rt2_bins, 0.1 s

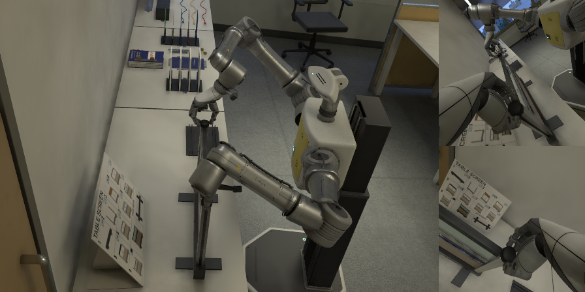R 515 31 373, -7 -4 -100, 99 9 -8, 30, tips 14 26 134, 27 73 135, 7 71 133, -11 47 60. L 475 452 374, -1 -6 -100, -13 99 -5, 31, tips 15 -26 134, 27 -74 134, 8 -73 134, -11 -46 60. Base. Camera 468 1397 1317, -1 -79 -61, -99 -5 9

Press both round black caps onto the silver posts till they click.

0 128 128 135 128 128 128 159 128 124 128 128 132 128 128 132 129 128 127 130 128 128 135 128 128 128 159 128 132 128 128 124 128 128 124 129 128 129 130 128 128 128
